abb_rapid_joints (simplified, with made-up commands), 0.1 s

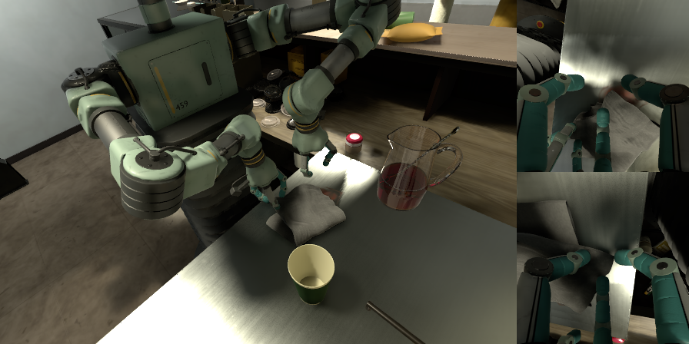R joints 86 4 -114 124 -148 88 130, 334 55 929, 21 13 -97, -88 46 -12, 35, tips 0 -26 147, 21 12 146, -23 13 147. L joints 105 35 -125 132 -121 85 123, 352 199 985, -3 16 -99, 60 79 11, 50, tips 0 33 147, 29 -17 146, -29 -16 147. Torso joints 464. Camera 769 -218 1519, -65 35 -68, 59 79 -15
T_ROB_R: MoveAbsJ [85.9,3.5,-113.8,124.0,-148.1,87.5,129.7], v10, fine, tool0;
T_ROB_R: g_MoveTo 34.8;
T_ROB_R: Set_thumb [0.0,-25.7,146.8];
T_ROB_R: Set_index [21.3,12.1,146.1];
T_ROB_R: Set_middle [-22.5,12.8,146.8];
T_ROB_L: MoveAbsJ [104.7,35.2,-124.8,132.2,-121.1,84.8,122.9], v10, fine, tool0;
T_ROB_L: g_MoveTo 50.3;
T_ROB_L: Set_thumb [0.0,33.4,146.6];
T_ROB_L: Set_index [28.7,-16.8,146.5];
T_ROB_L: Set_middle [-28.6,-16.2,146.5];
Set_torso [464.0];

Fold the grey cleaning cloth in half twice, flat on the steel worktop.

T_ROB_R: MoveAbsJ [85.6,3.6,-113.9,123.3,-147.9,87.1,129.2], v30, fine, tool0;
T_ROB_R: g_MoveTo 26.4;
T_ROB_R: Set_thumb [0.0,-20.7,146.8];
T_ROB_R: Set_index [18.3,10.1,147.1];
T_ROB_R: Set_middle [-17.5,9.8,146.8];
T_ROB_L: MoveAbsJ [104.7,35.3,-124.9,132.1,-121.1,84.8,122.7], v10, fine, tool0;
T_ROB_L: Set_thumb [0.0,33.2,146.3];
T_ROB_L: Set_index [29.2,-16.8,146.4];
T_ROB_L: Set_middle [-28.5,-16.0,146.6];
